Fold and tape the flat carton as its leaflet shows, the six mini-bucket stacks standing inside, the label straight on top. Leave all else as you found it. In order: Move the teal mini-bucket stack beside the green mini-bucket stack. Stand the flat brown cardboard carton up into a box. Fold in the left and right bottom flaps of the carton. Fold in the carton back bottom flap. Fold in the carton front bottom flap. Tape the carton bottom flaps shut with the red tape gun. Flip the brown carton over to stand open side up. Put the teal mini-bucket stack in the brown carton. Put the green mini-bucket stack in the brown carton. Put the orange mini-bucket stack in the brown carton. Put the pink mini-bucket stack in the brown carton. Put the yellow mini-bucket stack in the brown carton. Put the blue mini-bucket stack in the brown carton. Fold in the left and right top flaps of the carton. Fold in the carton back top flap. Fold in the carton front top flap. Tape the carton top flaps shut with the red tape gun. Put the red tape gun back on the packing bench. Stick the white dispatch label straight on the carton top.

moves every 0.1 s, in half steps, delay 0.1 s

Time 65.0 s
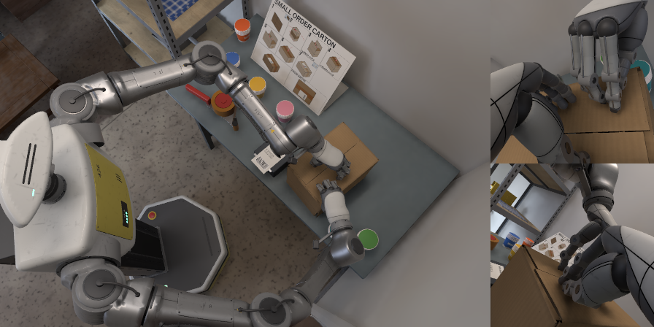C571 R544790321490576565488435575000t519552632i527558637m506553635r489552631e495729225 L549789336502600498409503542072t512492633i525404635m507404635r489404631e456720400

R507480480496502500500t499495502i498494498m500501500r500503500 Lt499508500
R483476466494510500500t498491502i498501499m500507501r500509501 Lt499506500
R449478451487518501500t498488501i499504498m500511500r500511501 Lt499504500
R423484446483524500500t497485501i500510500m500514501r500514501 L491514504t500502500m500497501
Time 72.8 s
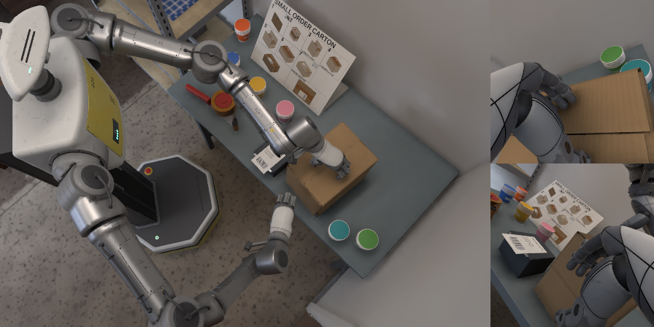C571 R510803307512590541526457587057t513514634i525588635m506587635r489588631e443717225 L549789336502600498409502542073t511493634i525404635m507404635r489404631e457723403

hold
R483502517498502501500 L494514502t500503500
R465506537496504501500
R445510558494506502500
R432512573494510502500
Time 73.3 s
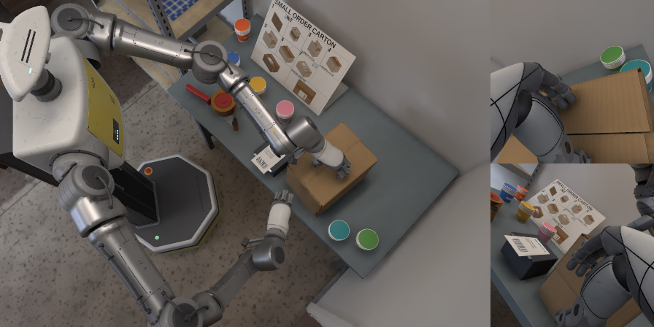C571 R507804310512591540527459587057t513514634i525588635m506587635r489588631e442718224 L549789336502600498409503542073t511493634i525404635m506405636r489404631e457723403

R424514581493510503500 Lt499504499
R422514581493510503500
R424514581493510503500 Lm500498500
R424514581493508503500
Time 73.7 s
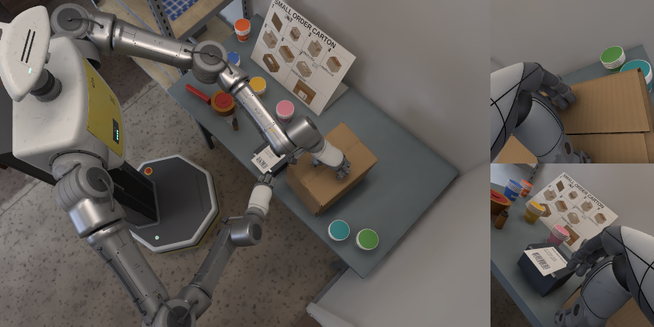C571 R492807326512593534534464587057t513514634i525588635m506588635r489588631e435729223 L549789336502600498409503542073t511493634i525404635m506404636r489404631e457723403

R424514581493508503500
R424514581494510502500 Lt499503500
R424514581494510502500
R424514581493510503500
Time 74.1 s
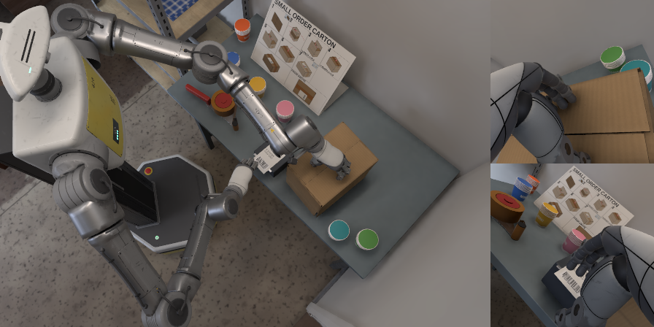C571 R475811343512595528541470586057t513514634i525588635m506588635r489588631e428747229 L549789336502600498409503542073t511494633i525404635m506404635r489404631e457723403

R424514581493510503500e483580562 Lt500502500
R424514581493508505500e484578569
R424514581493508505500e478578577 L494514502t500502501
R425514583493510503500e473578585
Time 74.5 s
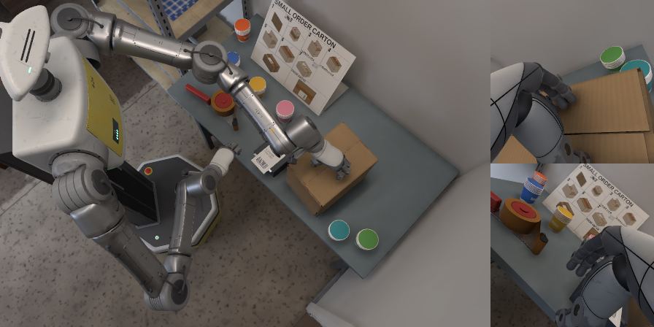C571 R459814360511597522548475584057t513514634i525588635m506588635r489588631e423766242 L549789336502600498409503542073t512493633i525404635m506404635r489404631e457723403

R430512585493510503500
R438510588493508503500 Lm500499501
R447506591491506505500 Lt499504500
R456500596491504505500
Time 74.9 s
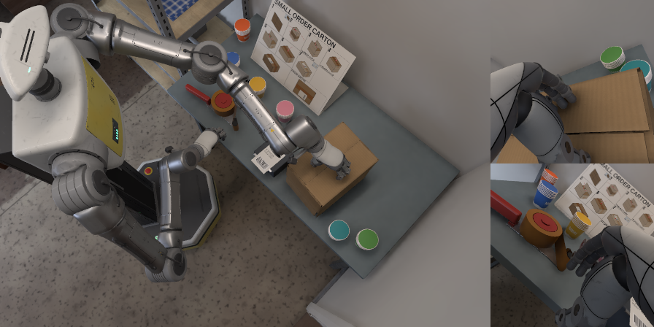C571 R444817377510598516555481582057t513514634i525588635m506588635r489588631e417782262 L549789336502600498409503542072t512492634i525404635m506403635r489404631e457723402

R464496602491504505500e506532622
R472494605491504505500e512522626
R475492608491502505500e510514627
R478492609491502505500e505506629 Lt499505499
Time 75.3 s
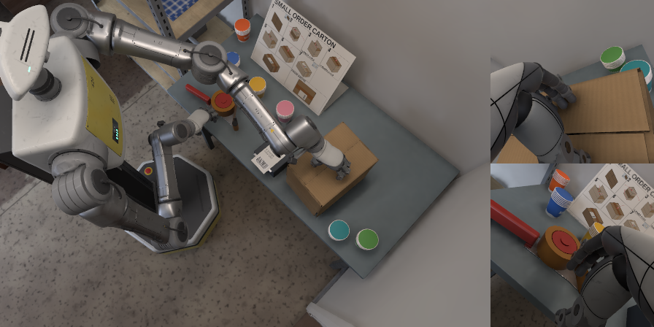C571 R436817398506599509558489580057t513514634i525588635m506588635r489588631e416789288 L549789336502600498409503542072t511493634i525404635m506404635r489404631e457723402

R480490609491504505500e501496626 L494514502
R480490609494504507500e504486621 Lm500500501
R483496607496502506500e534470611
R489504601495500504500e562454598
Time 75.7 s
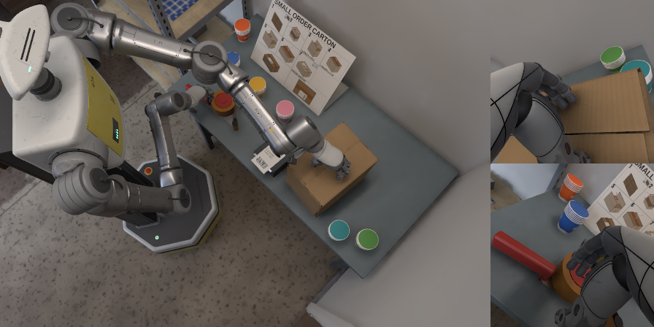C571 R431815422502600502561497579057t513514634i525588635m506588635r489588631e417789316 L549789336502600498409503542073t511493634i525404635m506404635r489404631e457723402

R501512581e561452575
R508516555e544462547
R508510527e525480520
Re512494504 L494514502m500499500
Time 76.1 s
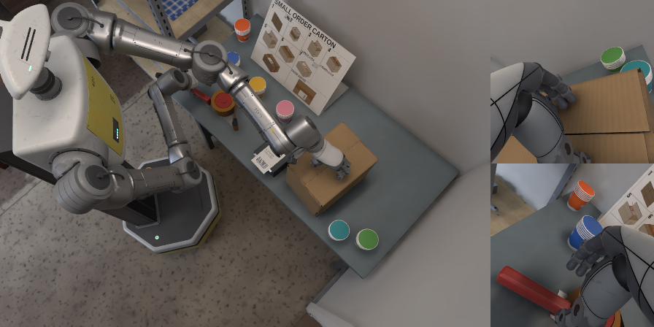C571 R430818439500600499561501579057t513514634i525588635m506588635r489588631e427780333 L549789336502600497409503542073t511494633i525404635m506404636r489404631e457723402

Lt499503500
hold
hold
R499500498500502500500 Lm501500500
